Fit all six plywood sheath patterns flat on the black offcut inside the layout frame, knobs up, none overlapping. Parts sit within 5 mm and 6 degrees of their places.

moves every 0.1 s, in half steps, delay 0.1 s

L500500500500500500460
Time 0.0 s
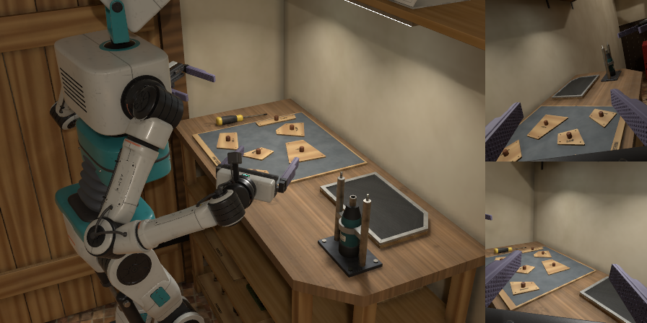C529 R510671561536507593593506464128e419695514 L461678692580507441440514421128e349697690

L503502499499498502460
L507504500498494503460
L513508502496490507460
L519510503493484510460
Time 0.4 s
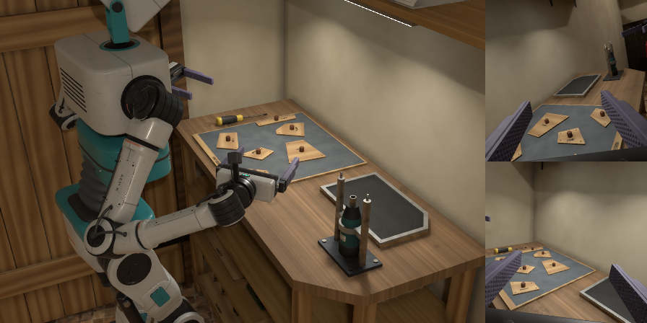C529 R510671561536507593593506464128e419695514 L463679692582509444443511418088e348697690

L524516504493478514460
L528522504492474516460
L530524506491472518473
L527524506489472519500
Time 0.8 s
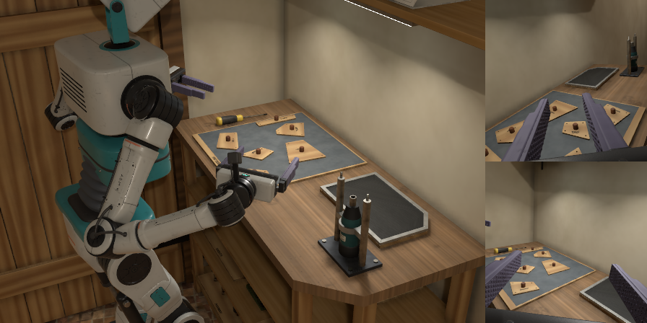C529 R510671561536507593593506464128e419695514 L469684693590516460459500409040e344696688

L526524505489470519500
L524522507488470518500
L522520507488470518500e503502499
L519520508489470519500e516514491
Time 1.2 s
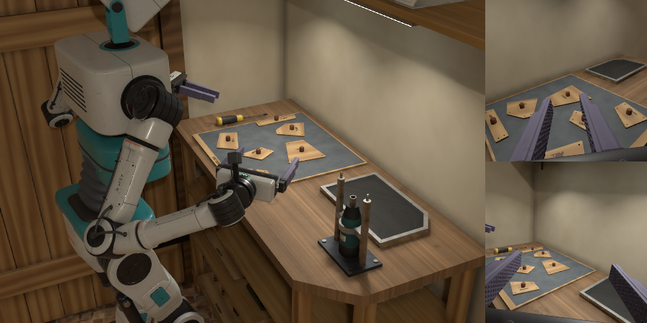C529 R510671561536507593593506464128e419695514 L474689694594527479482487403040e343694688

L517518507489470519500e527526484
L516518508489470519500e541534479
L513518509489470519500
L509514508489470519500
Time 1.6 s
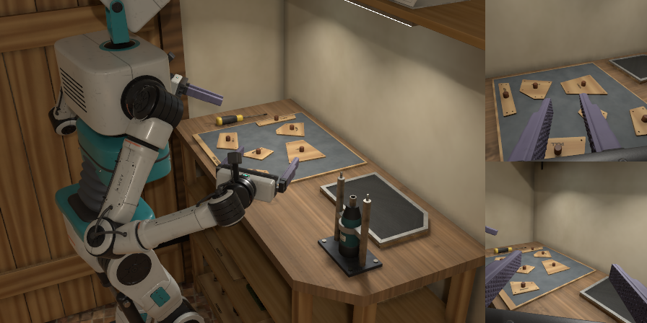C529 R510671561536507593593506464128e419695514 L478692696592539497506478403040e351701684

L507512507489470519500
L507512507489470519500
L506510506489470519500
L506508506491470518500
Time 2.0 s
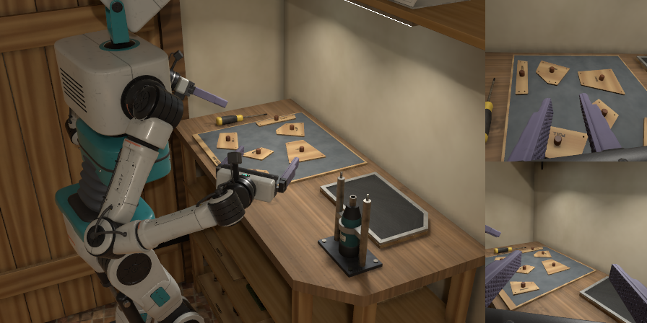C529 R510671561536507593593506464128e419695514 L479695697584552514532473409040e366708680

L504508505492474516500e560506514
L502504501492478512500e525470584
L497504501495480511500e504432642
L496506502494480513500e515414643
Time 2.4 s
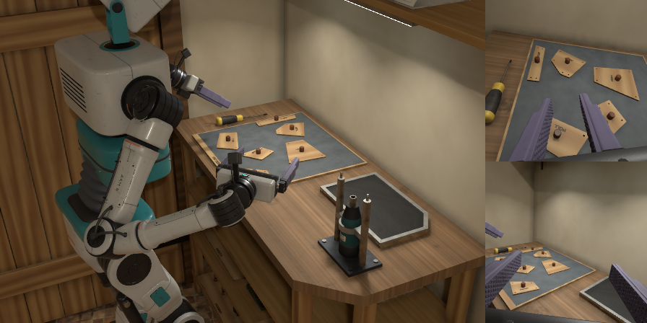C529 R510671561536507593593506464128e419695514 L480696697575561526551473418040e373702696

L495510504490474515500e546422608
L495514504490470515500e567442569
L496514502492468516500e576460541
L497516501493468514500e578470521
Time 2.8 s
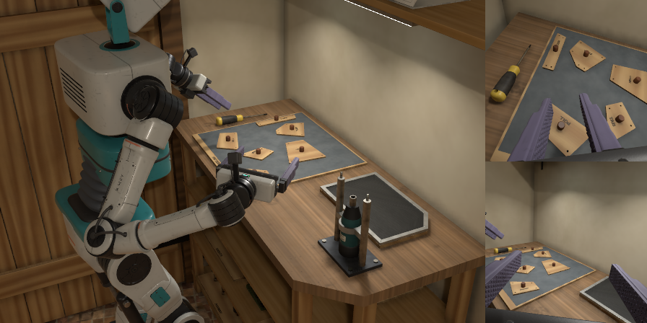C529 R510671561536507593593506464128e419695514 L479698699560570538570475434040e387689712

L499518497494468513500e575478507
L499522497496468514500e572484497
L503524492497470512500e569460512
L505524489497472512500e570418539
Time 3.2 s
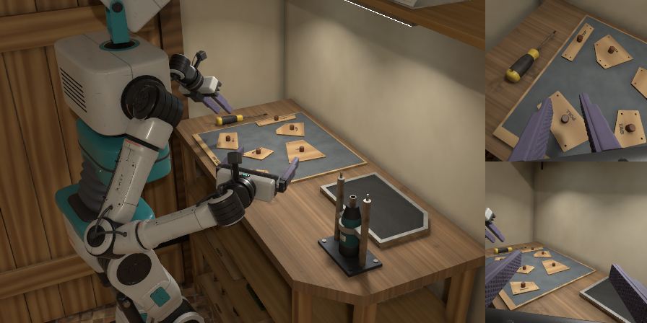C529 R510671561536507593593506464128e419695514 L479703698543577548586481454040e402682714

L504526491497470512500e578396538
L503530488497468512500e580402517
L504530483498466513500e581420494
L506528480497466515500e578440477
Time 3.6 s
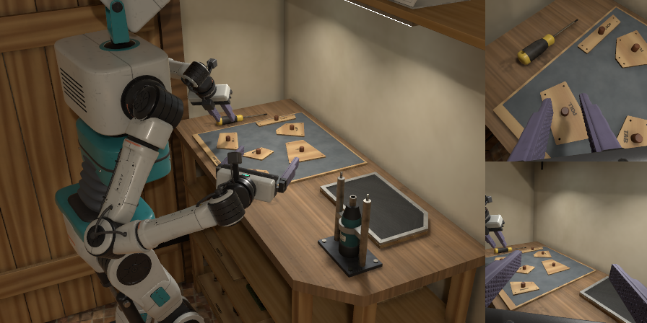C529 R510671561536507593593506464128e419695514 L480709695523580556597489476040e420662718

L506524480497468512500e564458473
L504520483498472511500e548478472
L502518487497478508500e533488476
L501516491498482506500e524490482
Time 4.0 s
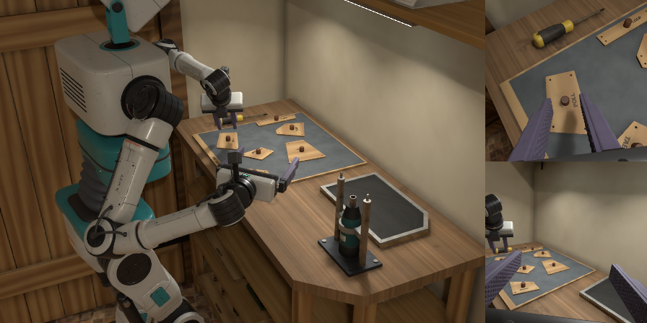C529 R510671561536507593593506464128e419695514 L481714692503582558600497498040e432656711

L501510496497488505500e514492490
L498506499498492503500e507492497
L497502501499496502500
hold
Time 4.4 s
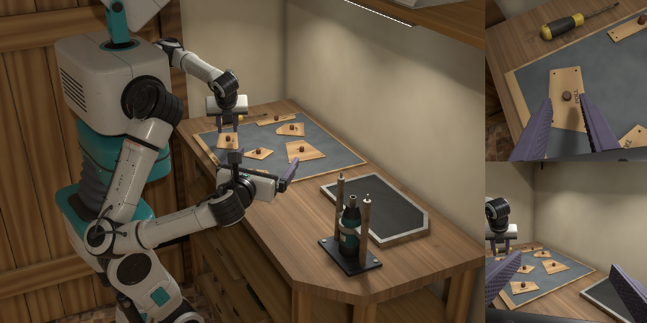C529 R510671561536507593593506464128e419695514 L481716691497582557600500506040e434654710

hold
hold
L501508506e498494503
L501518513e496490507
L499530519e493488510
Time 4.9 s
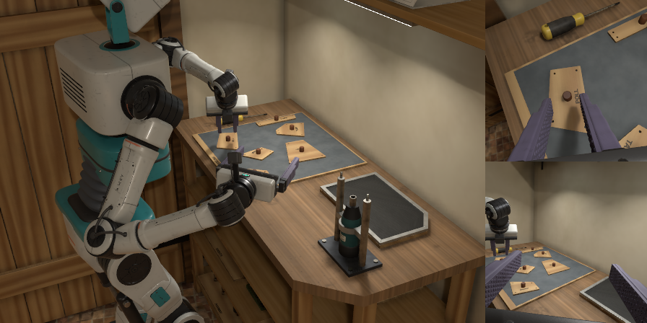C529 R510671561536507593593506464128e419695514 L481717692497582557600500505040e434653710

L499536523498500499500e492486512
L501534524e492486512
L500528522e496492507
L498518513
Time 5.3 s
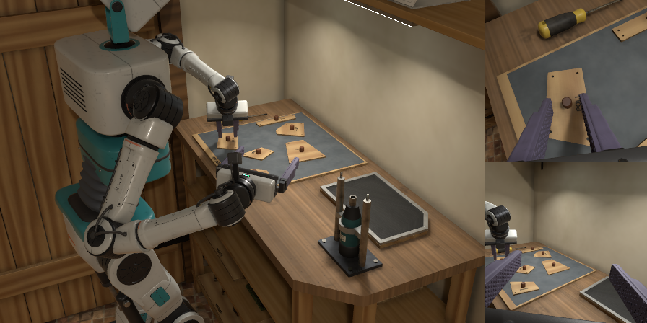C529 R510671561536507593593506464128e419695514 L481724697497583556600500505040e433650712

L498510506
L501506503
hold
hold
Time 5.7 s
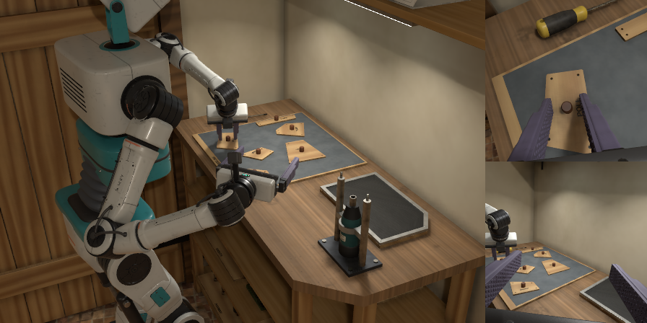C529 R510671561536507593593506464128e419695514 L481727698497583556600500505040e432651713

L500500500500500500460
hold
hold
hold
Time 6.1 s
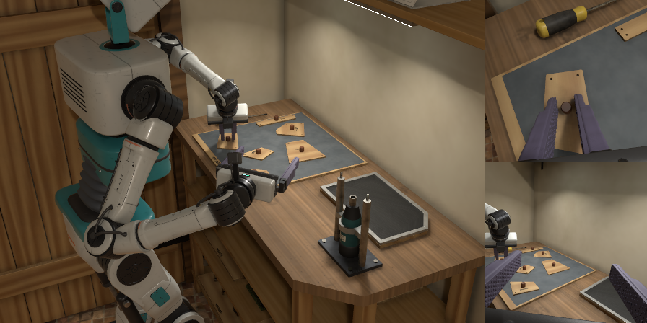C529 R510671561536507593593506464128e419695514 L481727699497583556600500505015e432651713

hold
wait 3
L500492500
L500482500
L500468500
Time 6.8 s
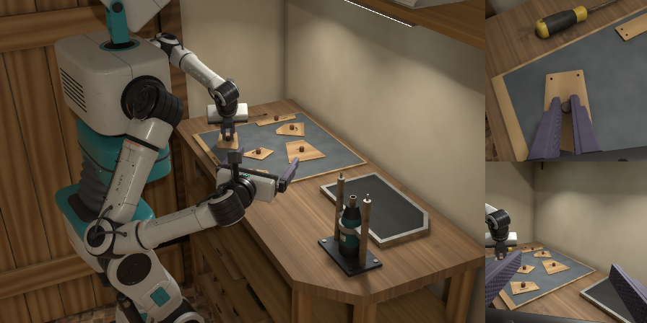C529 R510671561536507593593506464128e419695514 L481725699497583556600500505014e432650713

L500456500e501468506
L500448500e508442503
L499444502e509428501
L498450499e504444501
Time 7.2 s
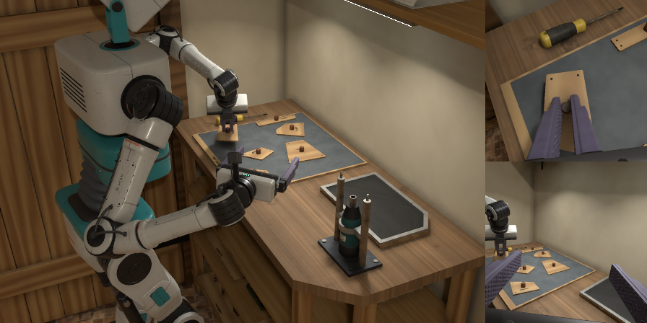C529 R510671561536507593593506464128e419696514 L481715699498583556600499505014e433639714

L498460499e500460500
L500474500e501468498
L500486500e502476497
L500492500e501488498
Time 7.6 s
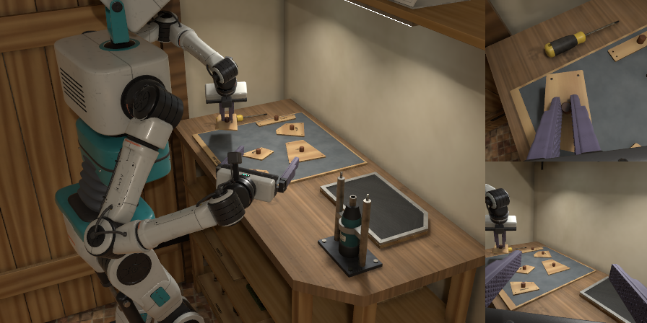C529 R510671561536507593593506464128e419695514 L481708698497583556600500505014e433631714

Le500498500
hold
hold
hold
B500500495
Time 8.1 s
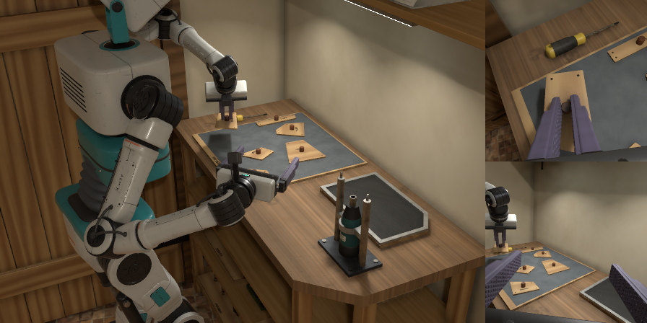C529 R510671561536507593593506464128e419695514 L481707698497583556600500505014e433631714

B499500488
B499500479
L501500498 B498500470
B498500461
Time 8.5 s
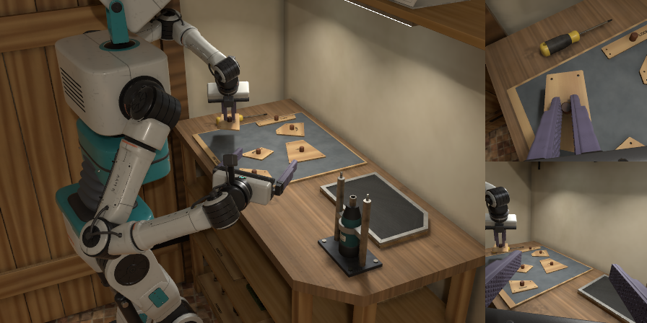C529 R508671556540507591591506459128e413695513 L485707695500583556600500501014e440631711

R499500497 B498500454
B497500447
B496500441
L501498498 B496500436
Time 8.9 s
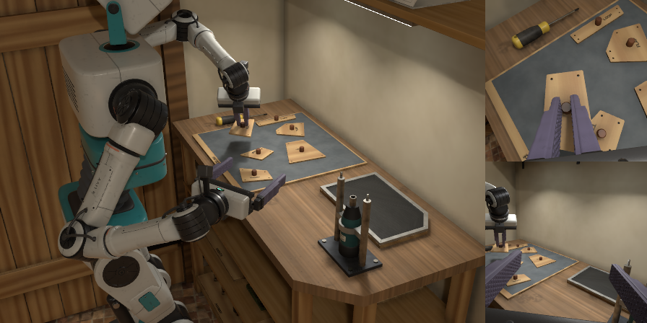C529 R500671540553507584584506446128e398695512 L498707681508583556599500486014e457631703

B497501431
R500500500 B496501426
B496500423
B496500422
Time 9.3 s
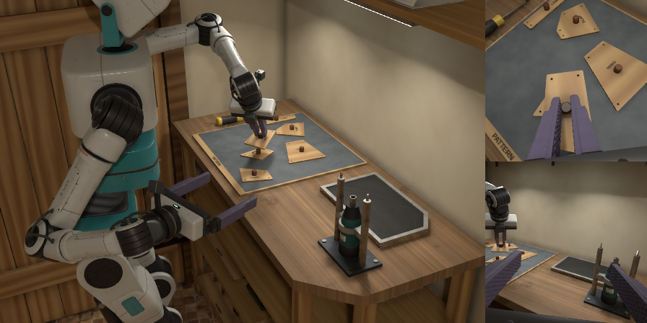C529 R483671520571507570570506429128e377695515 L512707657520583552593500464014e477631688

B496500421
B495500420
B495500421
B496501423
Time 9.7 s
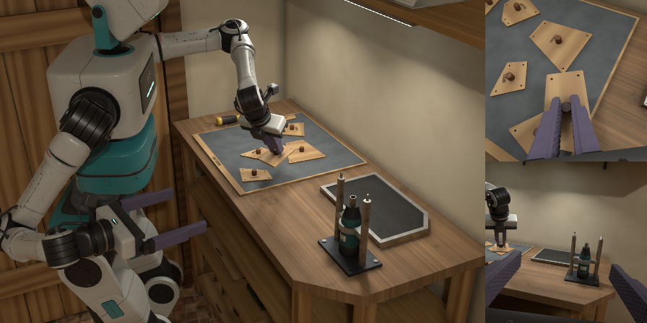C529 R459671502586507551551506414128e356695523 L521707628532583546582500443014e495631666

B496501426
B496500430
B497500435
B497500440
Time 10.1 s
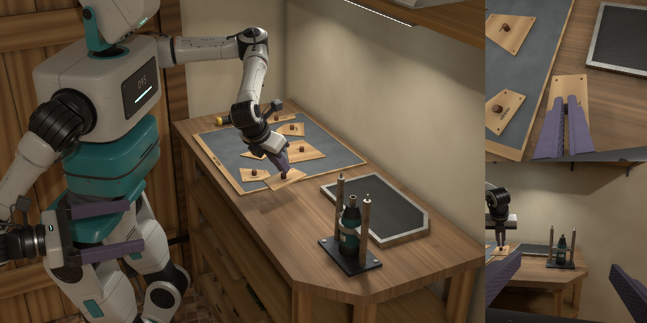C529 R434671491595507530530506405128e339695535 L523707600542583538567500426000e506631644

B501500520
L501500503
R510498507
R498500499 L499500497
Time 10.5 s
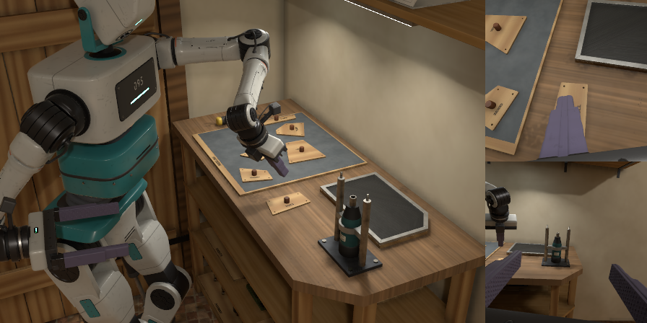C529 R437671493594507532532506405128e342695533 L524707603541583538568500427000e505631649

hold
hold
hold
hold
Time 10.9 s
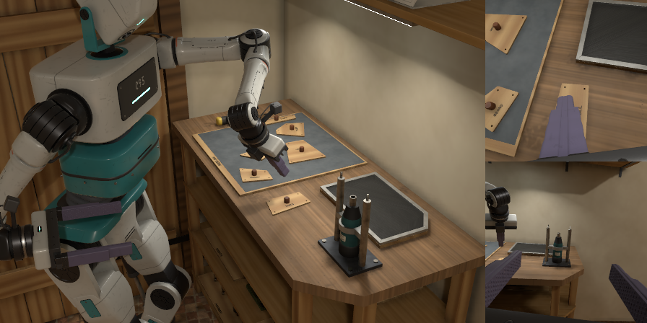C529 R436671492595507532531506405128e342695533 L523707602542583538568500426000e505631648

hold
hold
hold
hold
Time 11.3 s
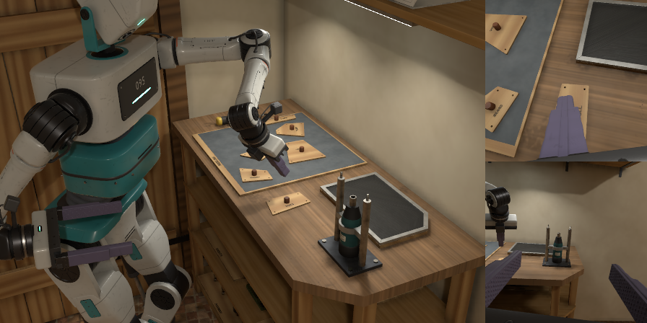C529 R436671492595507532531506405128e341695533 L523707602542583538568500426000e505631648

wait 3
L496504495500500500540
L489510488
L483522479501500498500
L479532474501498498500
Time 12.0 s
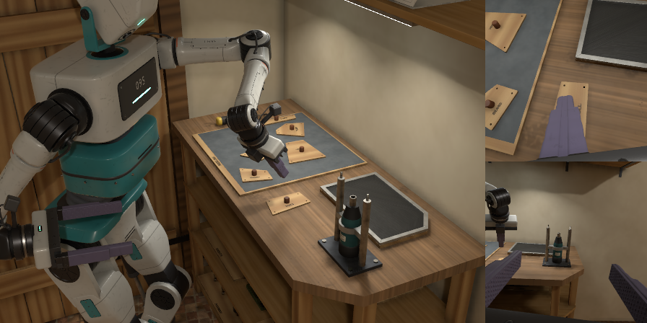C529 R436671492595507532531506405128e341695533 L522709600542583538568500426009e505633644

L486536481501498498500
L496536492
L503528499
L505518503500500500500
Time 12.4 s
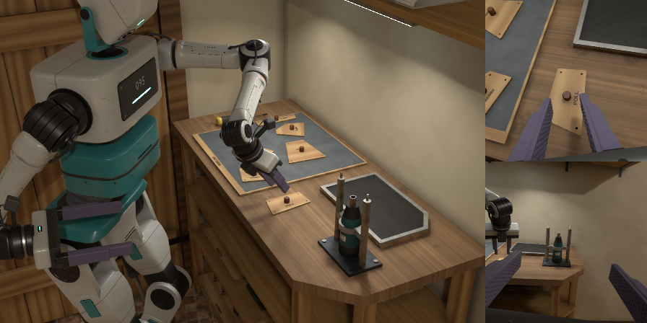C529 R436671492595507532531506405128e341695533 L519716597542582539568500427040e504638640

hold
hold
hold
L504508505
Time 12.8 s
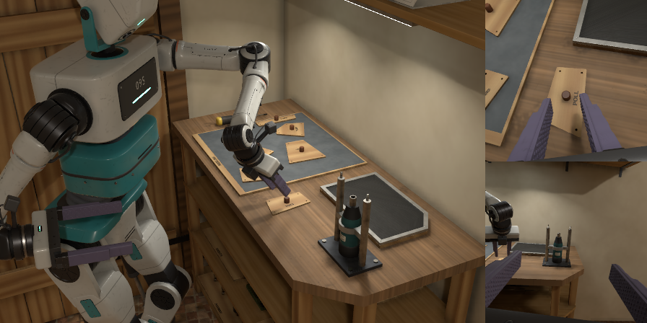C529 R436671492595507532531506405128e341695533 L520718597542582539568500427040e504638640

L509518511
L515528517
L518536519
L518536517
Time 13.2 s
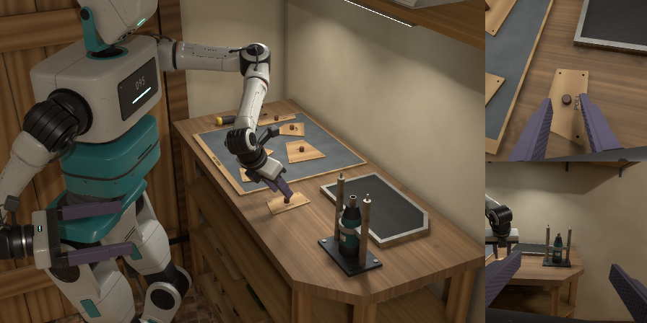C529 R436671492595507532531506405128e341695533 L523724600542582539568500427040e504641643

L516528513
L511520509
L506512506
hold
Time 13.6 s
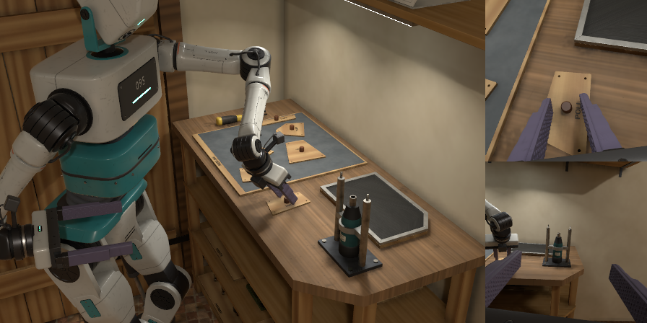C529 R436671492595507532531506405128e341695533 L526728602542582539568500427040e504643644

hold
L500500500500500500460
hold
hold
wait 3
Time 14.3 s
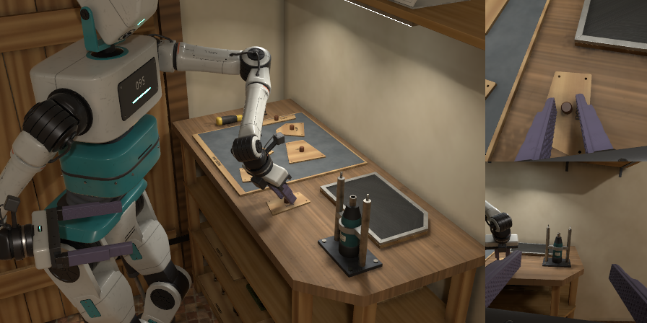C529 R436671492595507532531506405128e341695533 L526729603542582539568500427015e504643644

hold
hold
L500488500
L500476500
L503462499500506500500
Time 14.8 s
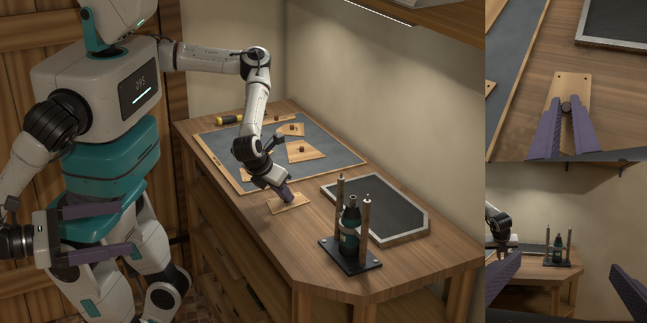C529 R436671492595507532531506405128e341695533 L526727603542582539568500427015e505642645

L508454496502512501500
L518452491502522501500
L527456484500532500500
L539462478498536499500e500462522
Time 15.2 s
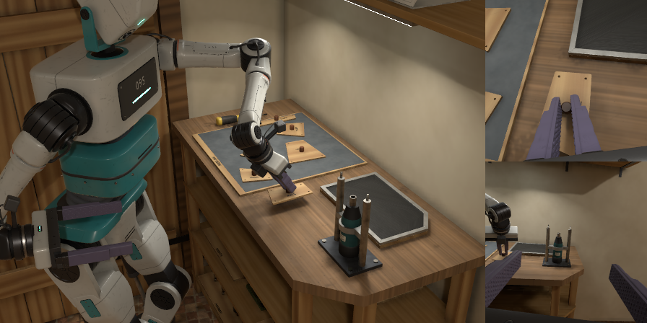C529 R436671492595507532531506405128e342695533 L528717601547582534558500419015e505635649

L545468472500538500500
L548476472500538500500
L550482471498538499500
L553486471498538499500
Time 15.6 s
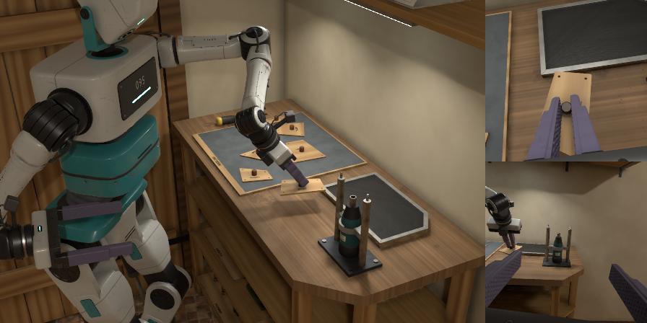C529 R436671492595507532531506405128e342695533 L538711595554582519532500405015e505629653

L552488470500538500500
L552490470500538500500
L552492470498538499500
L550496468498538499500e498494518
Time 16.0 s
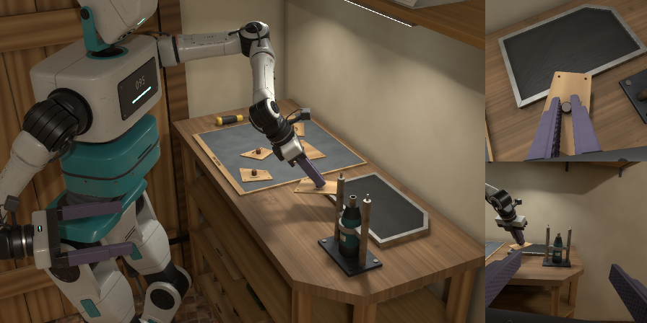C529 R436671492595507532531506405128e342695533 L550708588557582503504501400015e505628658

L550498468498538499500
L550498468500538500500
L549500470499538502500
L547500469497538501500
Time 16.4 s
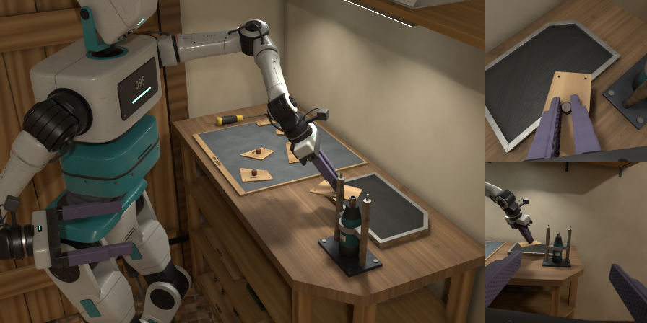C529 R436671492595507532531506405128e342695533 L561708581556582486475501403015e504629659

L547502469498538499500
L547506469500538500500
L547508469500538500500
L545510472498538499500
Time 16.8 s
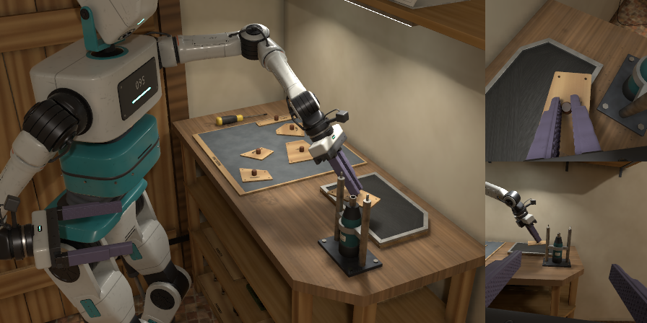C529 R436671492595507532531506405128e342695533 L572709574548582470448500415015e505633657

L539516473498536499500
L534520477499532497500
L528522480501528498500
L522524486501524498500
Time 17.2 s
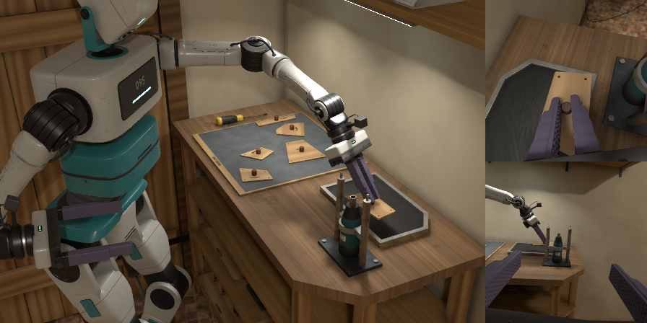C529 R436671492595507532531506405128e341695533 L580713569539582459428500431015e505641650

L515526488501520498500
L509530494
L507532497498504499500
L504524498
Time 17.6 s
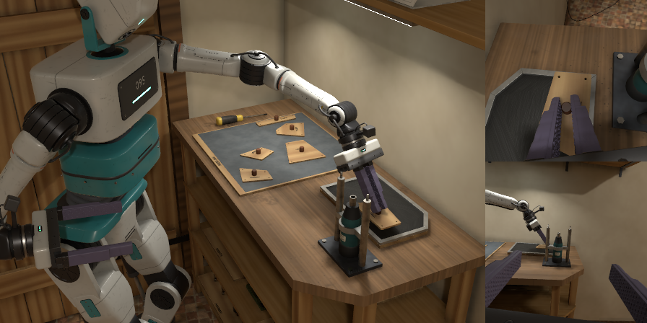C529 R436671492595507532531506405128e342695533 L583719567535582455420500440015e504648645

L500518500500500500500
hold
hold
L500500500
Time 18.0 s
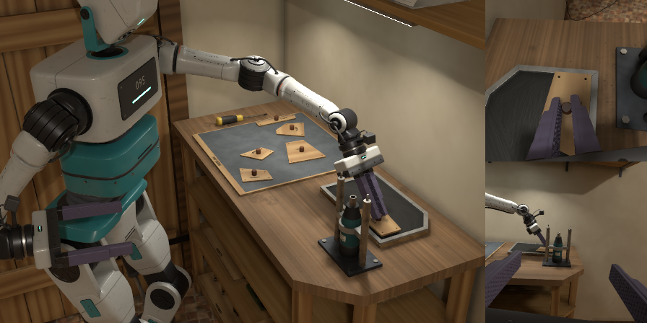C529 R436671492595507532531506405128e342695533 L583722567534582454420500440015e503649644

hold
hold
L501504498
L503508499
L503508499
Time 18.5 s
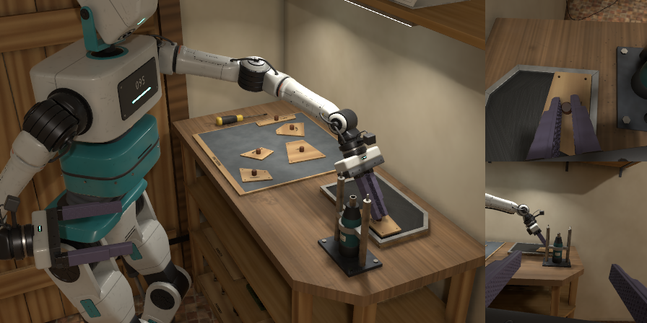C529 R436671492595507532531506405128e342695533 L584723567534582454420500440015e503650643

L502506501501500498500
L500506500
L500506500
L499506497
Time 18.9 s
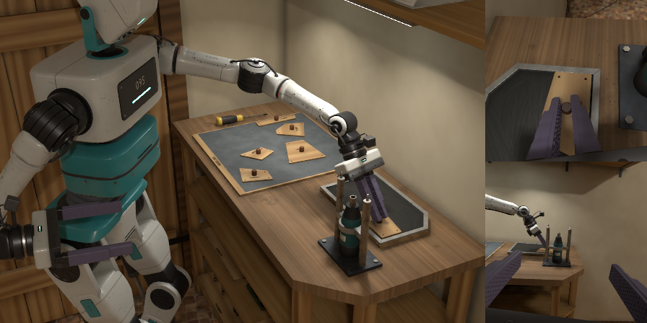C529 R436671492595507532531506405128e342695533 L584724567535582455420501440015e503651642

L498504496
hold
L500502500
hold
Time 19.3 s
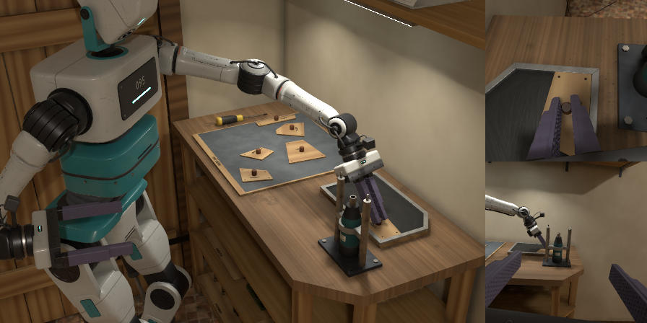C529 R436671492595507532531506405128e342695533 L584725566535582455420501440015e503651642

hold
L500502500500500500525
hold
hold
hold
